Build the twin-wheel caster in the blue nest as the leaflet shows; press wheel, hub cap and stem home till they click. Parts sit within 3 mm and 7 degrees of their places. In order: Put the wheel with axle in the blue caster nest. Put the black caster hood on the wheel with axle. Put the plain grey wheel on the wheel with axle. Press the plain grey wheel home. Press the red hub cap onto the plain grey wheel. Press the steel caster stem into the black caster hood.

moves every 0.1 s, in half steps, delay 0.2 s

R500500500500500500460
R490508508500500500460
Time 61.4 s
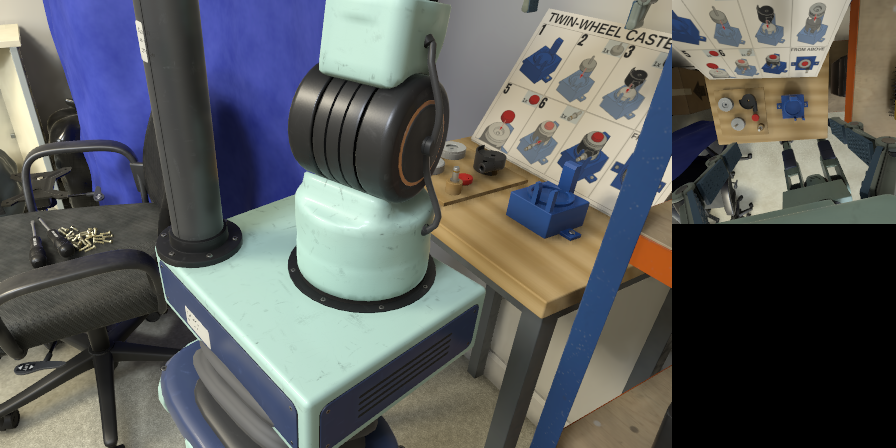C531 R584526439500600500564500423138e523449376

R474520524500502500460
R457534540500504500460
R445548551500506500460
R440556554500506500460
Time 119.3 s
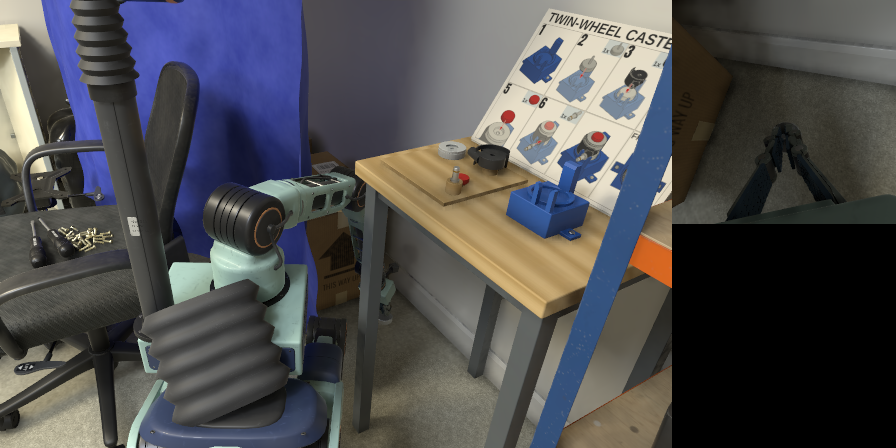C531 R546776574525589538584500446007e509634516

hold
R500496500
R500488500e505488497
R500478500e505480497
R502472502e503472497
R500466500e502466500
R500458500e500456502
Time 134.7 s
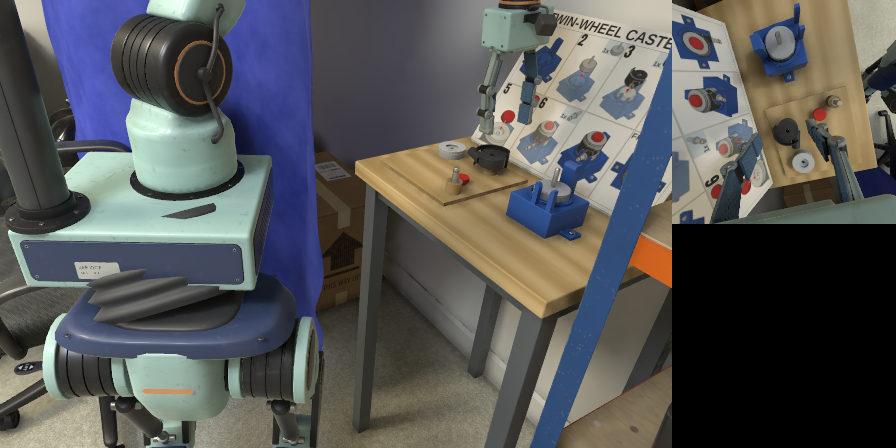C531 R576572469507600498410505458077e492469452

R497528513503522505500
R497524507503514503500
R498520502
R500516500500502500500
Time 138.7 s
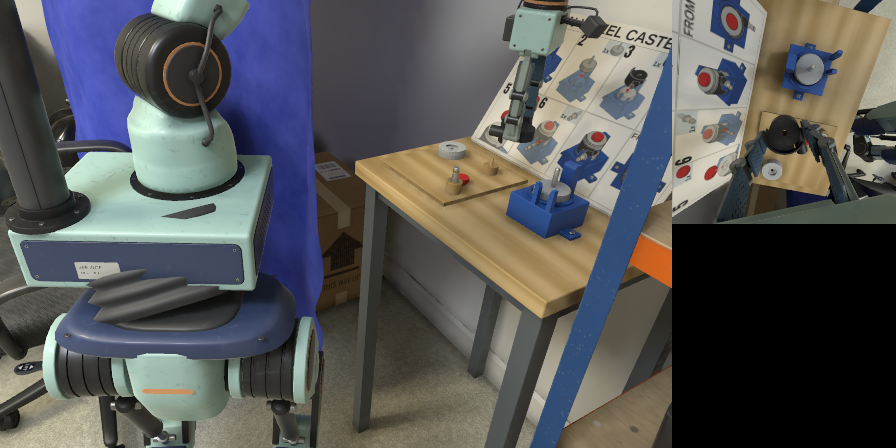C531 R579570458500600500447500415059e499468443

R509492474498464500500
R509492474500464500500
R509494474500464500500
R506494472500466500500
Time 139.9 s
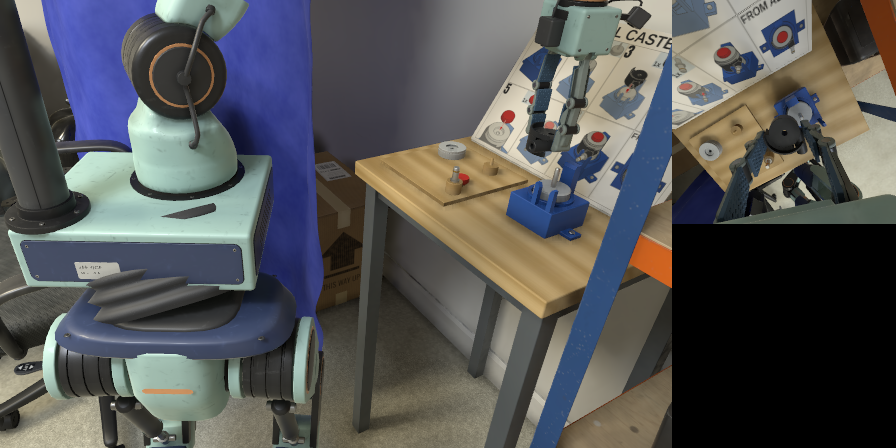C531 R584566439500600500526500403059e502465430

R508510472500476500500
R504514483500484500500
R501514494
R502514498
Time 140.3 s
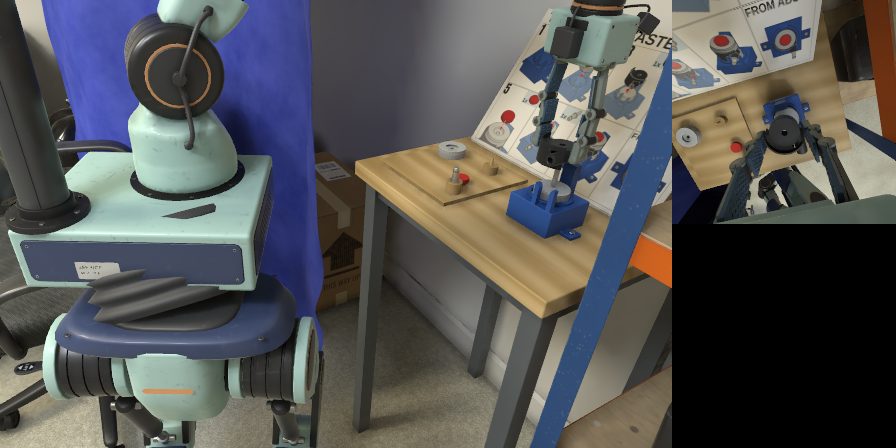C531 R586568432500600500545500411059e504465426

hold
R500502500
R500498500500498500500
hold
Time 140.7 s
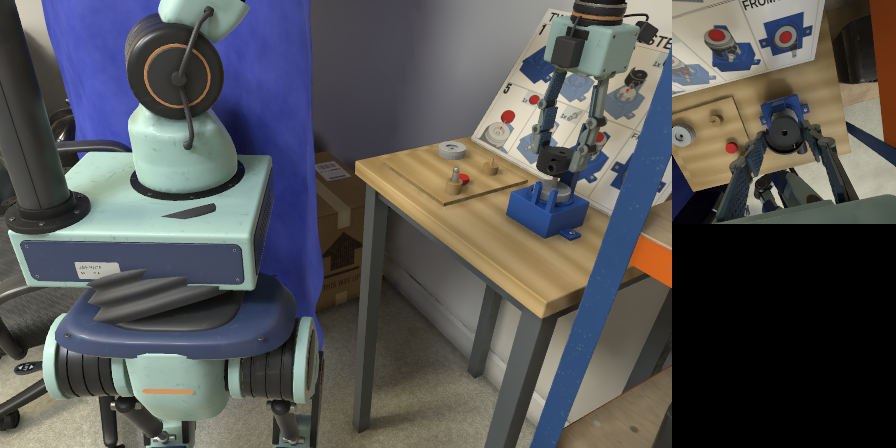C531 R586570431500600500546500411059e505466426

R500500500
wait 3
R500508500500502500500
R500514500
R500520500
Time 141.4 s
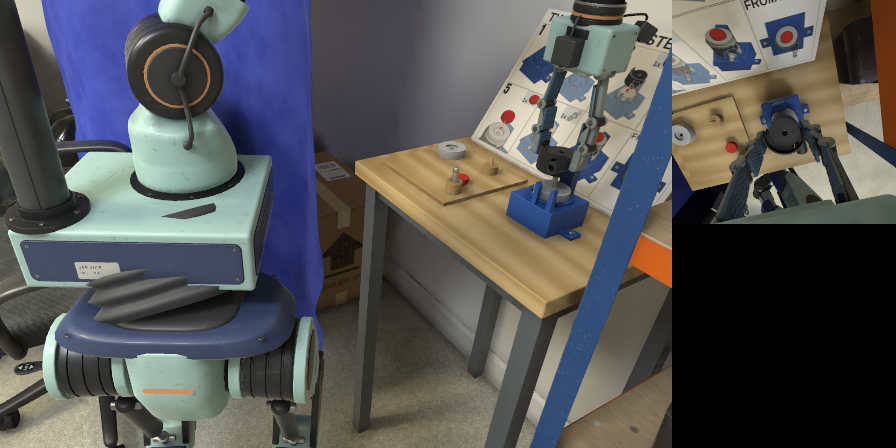C531 R586570431500600500547500412059e505466426

R500520500
R500522500
R498522500
R498522500
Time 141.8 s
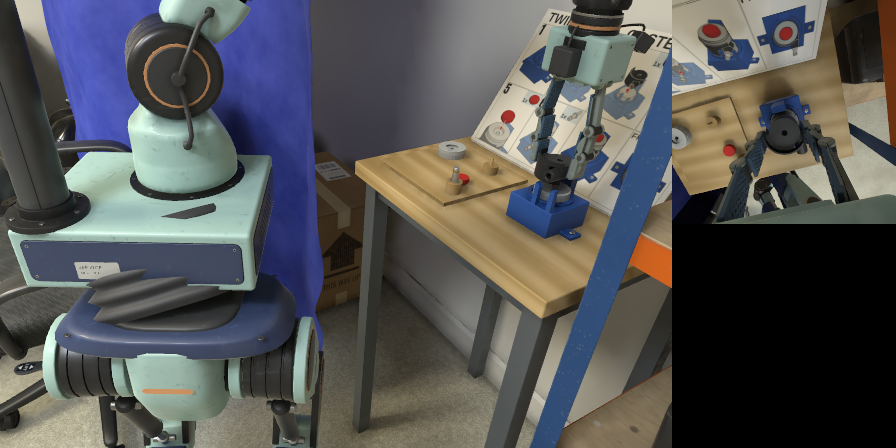C531 R586574431500600500546500411059e507467427

R500518500
R502514500
R500510500
R500506500
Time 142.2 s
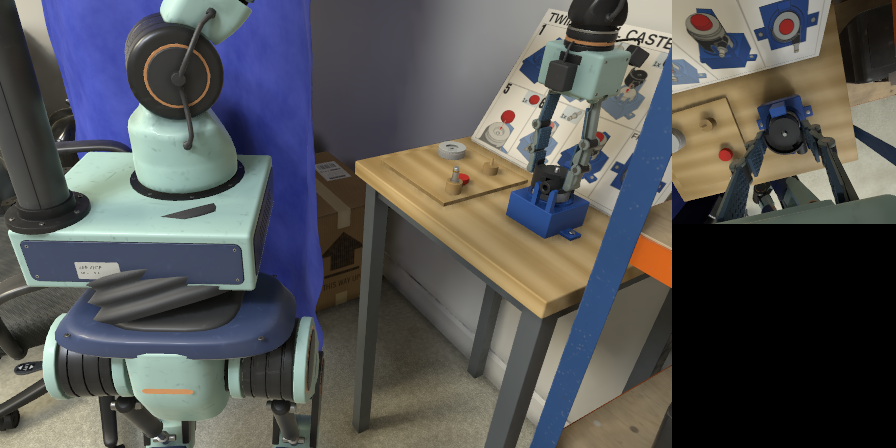C531 R586579431500600500546500411059e508468427

hold
hold
R500502500500500500511
hold
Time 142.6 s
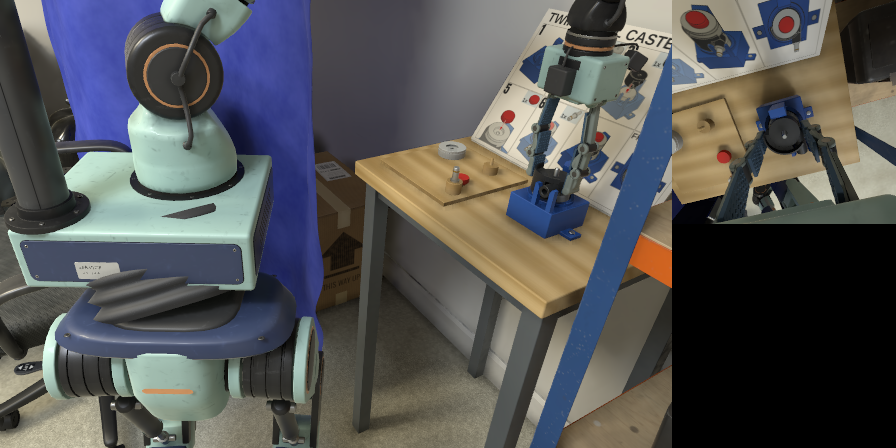C531 R586580431500600500546500411059e509469427

hold
hold
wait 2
R498478502
R496456509
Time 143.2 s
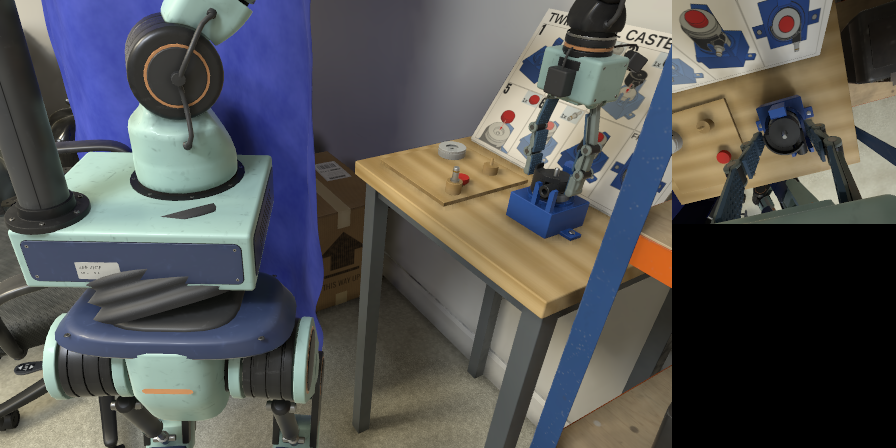C531 R586580431500600500546500411071e509469427

R484452538
R472462569500500500497
R462474590
R458484597
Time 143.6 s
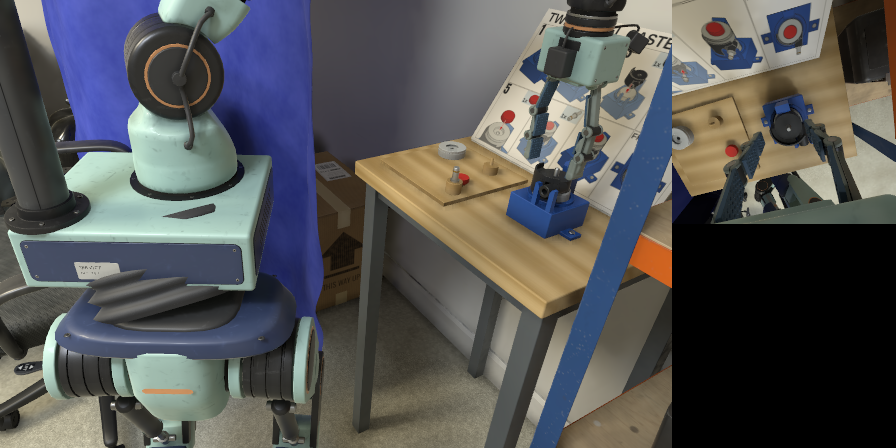C531 R585573435500600500546500411071e505466428

R457494595500498500500
R456500600
R458506597
R460514597500500502500
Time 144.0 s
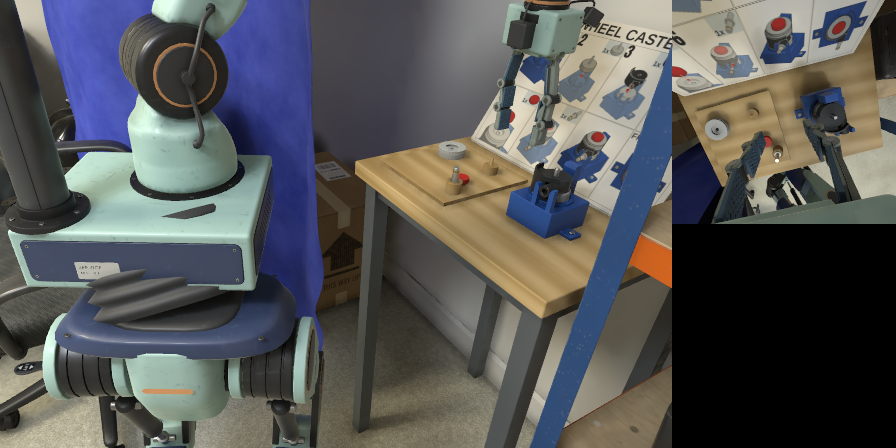C531 R576569455500600500547500412068e498463434

R460522597
R461530592e497516533
R463544584
R472556568500498500500
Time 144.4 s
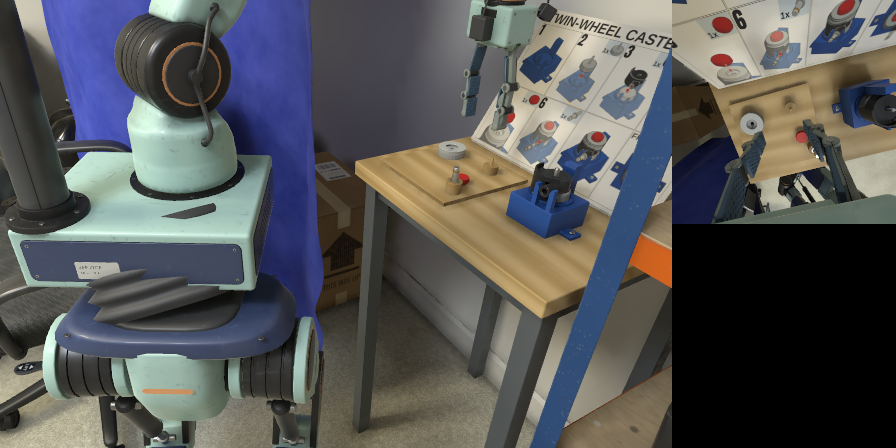C531 R567572476500600500547500412068e495465443

R483552543
R492540518
R497528503
R500518500
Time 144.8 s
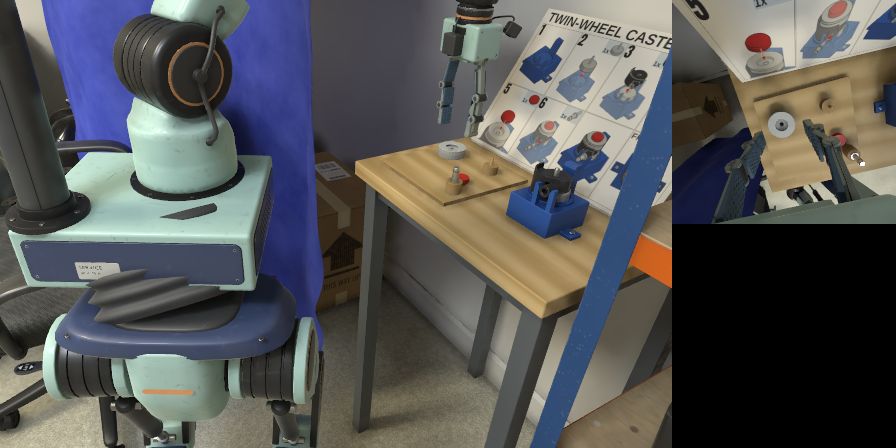C531 R561583491500600499548499412068e496470451

R502508500
R500502500
hold
hold
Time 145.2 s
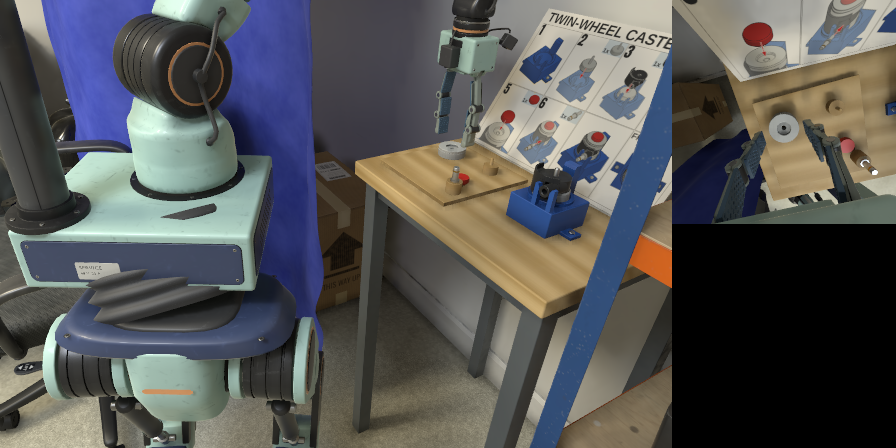C531 R561587492500600500548500412068e497472452

R502512500
R502524502
R502524502
R500516500
R500508500
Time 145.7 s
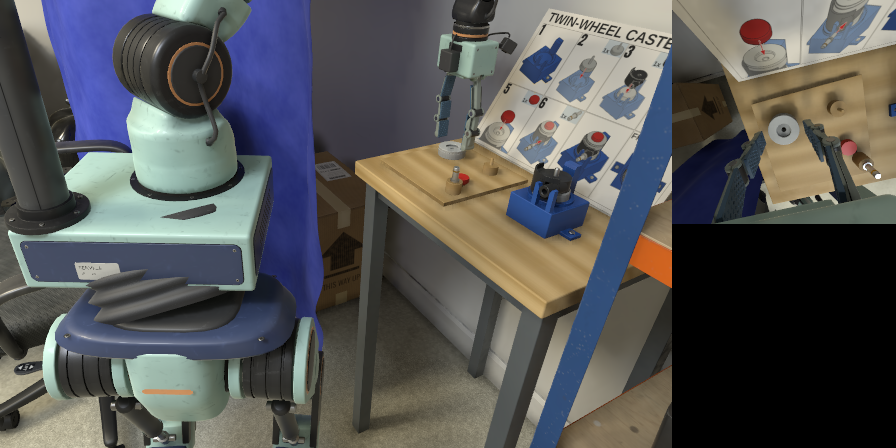C531 R561590492500600500548500412068e498473452

hold
R500500500
R500500500500500500474
R500500500
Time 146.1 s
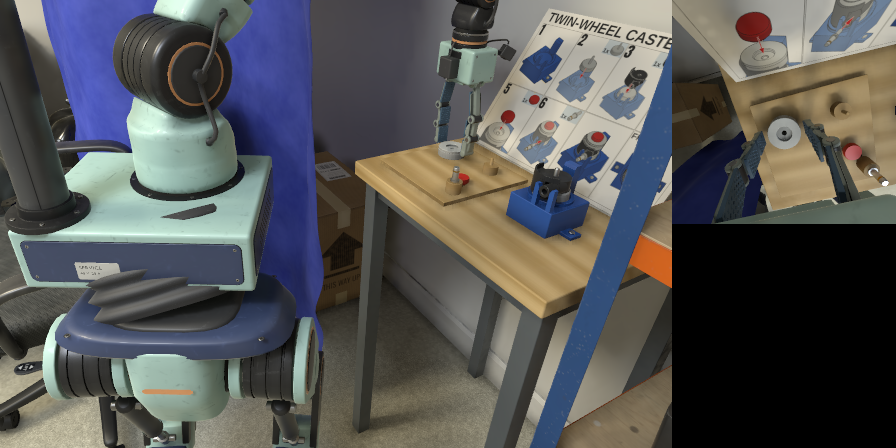C531 R561592492500600500548500412068e499474453

hold
hold
hold
hold
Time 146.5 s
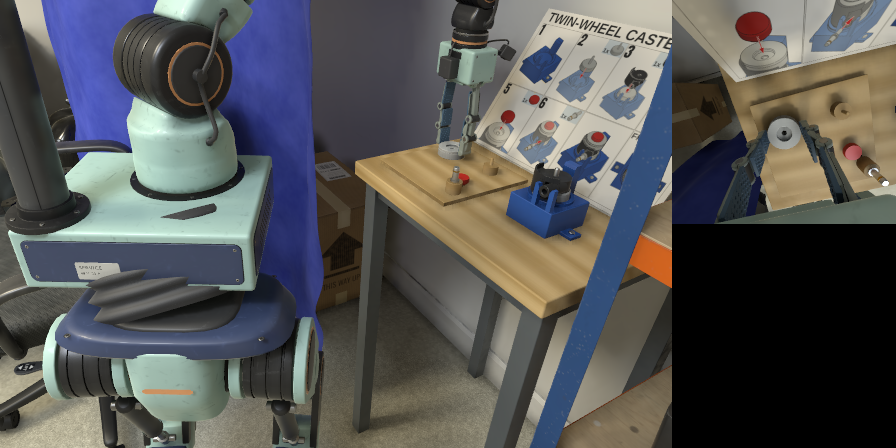C531 R561592492500600500548500412055e499474453

hold
hold
R501472496
R504444489
R514426468
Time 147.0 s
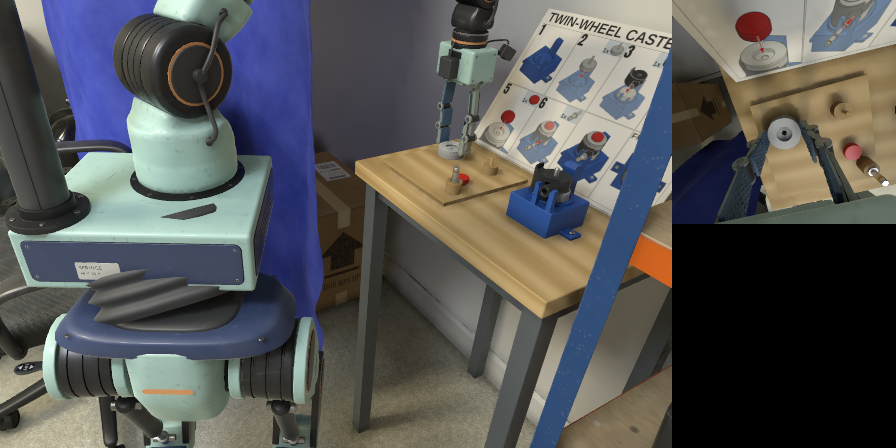C531 R561592492500600500548500412054e499474453

R524426448
R534430429
R538440418
R539454414
